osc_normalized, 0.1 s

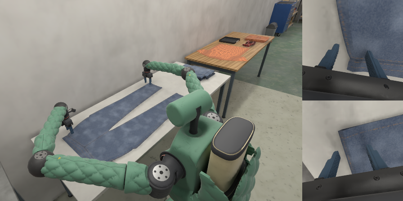R 969 -629 38, 0 0 -100, -100 0 0, 59. L 929 292 35, 0 0 -100, -100 0 0, 59. Base. Camera -236 599 955, 57 -60 -56, -74 -67 -5

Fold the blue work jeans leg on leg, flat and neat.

[-0.002, -0.001, -0.008, 0.000, 0.000, 0.000, -0.07, 0.002, 0.000, -0.008, 0.000, 0.000, 0.000, -0.07, 0.000, 0.000, 0.000]
